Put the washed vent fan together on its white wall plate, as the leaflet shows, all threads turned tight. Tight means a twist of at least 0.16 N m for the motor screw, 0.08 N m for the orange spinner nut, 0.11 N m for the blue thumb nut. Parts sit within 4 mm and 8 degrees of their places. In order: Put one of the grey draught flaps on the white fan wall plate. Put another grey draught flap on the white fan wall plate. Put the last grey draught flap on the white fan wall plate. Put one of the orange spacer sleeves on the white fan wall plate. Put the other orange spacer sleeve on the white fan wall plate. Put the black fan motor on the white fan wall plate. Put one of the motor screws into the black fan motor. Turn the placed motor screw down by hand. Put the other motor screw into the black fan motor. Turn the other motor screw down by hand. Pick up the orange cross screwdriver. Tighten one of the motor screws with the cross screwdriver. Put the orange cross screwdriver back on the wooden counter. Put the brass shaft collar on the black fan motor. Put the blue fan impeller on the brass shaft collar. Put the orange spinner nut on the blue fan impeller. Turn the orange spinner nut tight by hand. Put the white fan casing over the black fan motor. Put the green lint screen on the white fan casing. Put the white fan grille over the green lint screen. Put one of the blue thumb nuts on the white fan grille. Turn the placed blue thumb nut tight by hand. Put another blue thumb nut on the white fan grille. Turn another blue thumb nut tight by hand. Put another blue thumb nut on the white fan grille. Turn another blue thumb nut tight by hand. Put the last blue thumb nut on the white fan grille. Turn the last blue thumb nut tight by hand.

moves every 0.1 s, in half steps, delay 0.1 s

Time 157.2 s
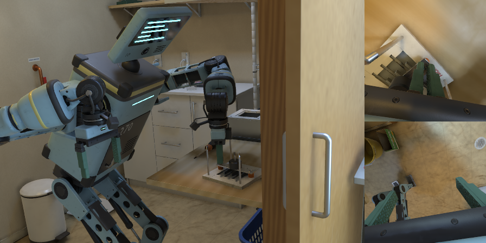C514 R439592498500600500444500417110e365559499 L524622575500600500534500594008e533552650

L500502500500618500500
L500502500498616500500e502508501
L500502498499616502500
L500502498500616502500
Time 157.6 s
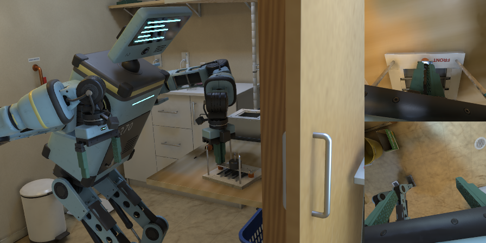C514 R439592498500600500444500417110e365559499 L524622575500600500589500545008e534554651

L500502498500616502500
L500502498498616500500
L500502498499618502500
L500502498500616502500
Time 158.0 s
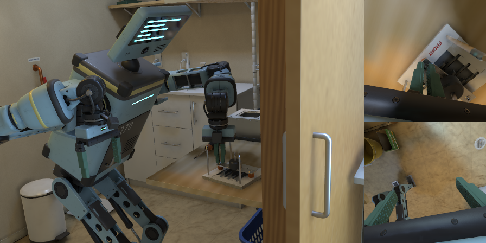C514 R439592498500600500444500417110e365559499 L524622575500600500588500452008e534557651

L498502499500616502500e500504500
L498502499500616502500
L498502499500616502500
L498502499500616502500
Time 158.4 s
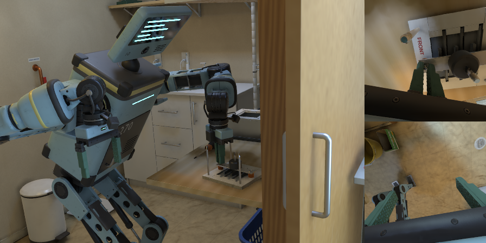C514 R439592498500600500444500417110e365559499 L524622575500600500532500405008e534558651

L498502500499618502500
L498502500499618502500
L498502500500616502500
L498502500500614500500e500502498
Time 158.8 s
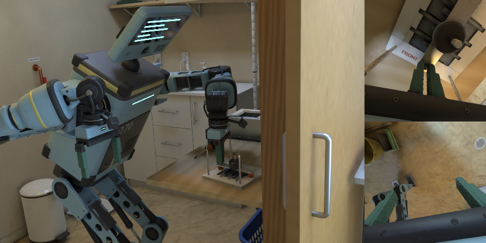C514 R439592498500600500444500417110e365559499 L524622575500600500449500414008e535560651

L498502500500616500500
L498502500500608502500
L498502500500570502500
hold
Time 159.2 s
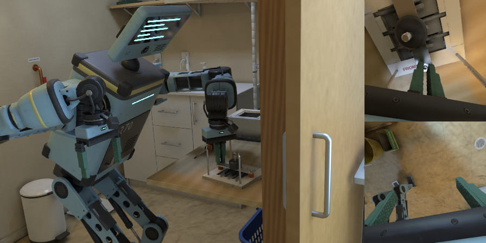C514 R439592498500600500444500417110e364558499 L524622575500600500401500486008e535561651

hold
hold
L498502500500500500510
L498502500500500500506
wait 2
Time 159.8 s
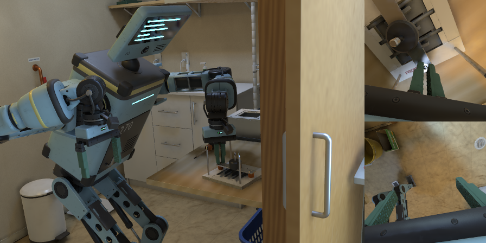C514 R439592498500600500444500417110e364558499 L524622575500600500400500491008e535561651

hold
L500502500
L500500500500474500500
L500498500502430500500
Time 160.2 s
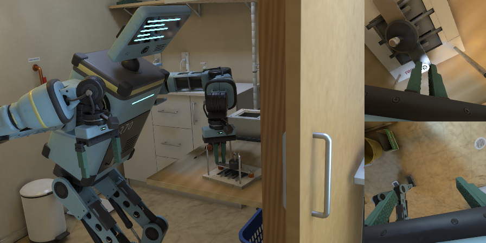C514 R439592498500600500444500417110e364558499 L524622575500600500401500490014e535561651

L500496500500396500500
L502498500500386500500e500490498
L502498500500384500500
L500498500500386498500
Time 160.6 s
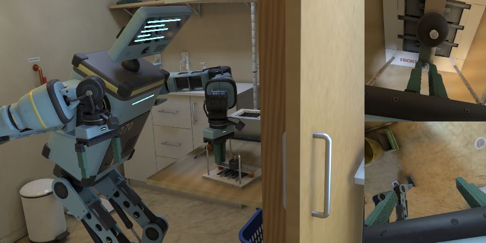C514 R439592498500600500444500417110e365559499 L524622575500600500442500419014e535560651

L500498500500386498500
L500502500500386500500
L500500500500386500500e497486497
L500500500500386500500
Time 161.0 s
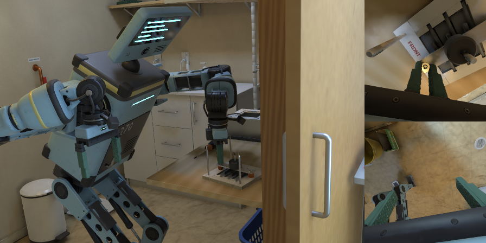C514 R439592498500600500444500417110e365559499 L524622575500600500512500401014e535559651

L500500500500386498500
L500502500500386500500
L500498498500386500500
L500500500500384500500
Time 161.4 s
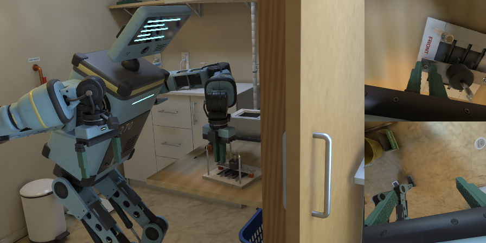C514 R439592498500600500444500417110e364559499 L524622575500600500588500452014e534557651

L500500500500386498500e497484497
L500500500500386498500
L500500500500386500500
L500500502500384500500
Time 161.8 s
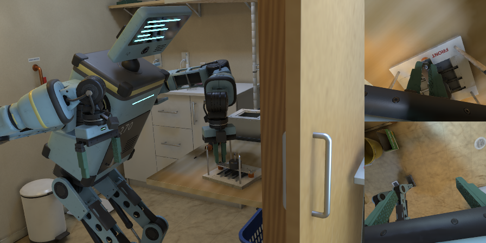C514 R439592498500600500444500417110e365559499 L524622575500600500597500524014e534554651

L500500502502386500500
L500500500500386500500e495482495
L500500498500386498500
L500498500500386498500
